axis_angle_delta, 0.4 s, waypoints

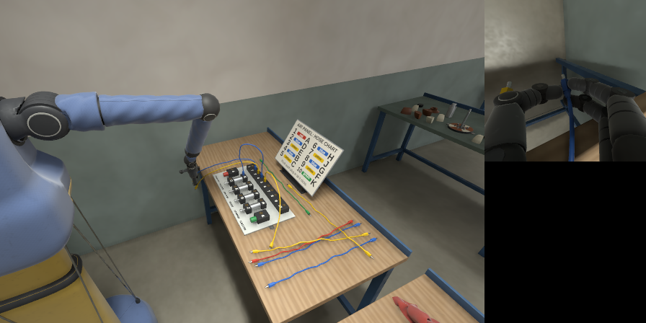R 489 -760 775, 41 -10 -91, 90 -15 42, 3, tips 0 -15 159, 15 13 162, -15 7 159. Base. Camera -889 -530 1847, 75 -33 -57, -42 -91 -2

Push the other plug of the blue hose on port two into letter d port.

position: 0.0 0.1 2.6; gripper: 0.0; thumb: 0.0 0.1 -0.1; index: 0.0 -0.5 -0.3; middle: 0.0 0.0 0.0
base: 0.0 0.0 0.0
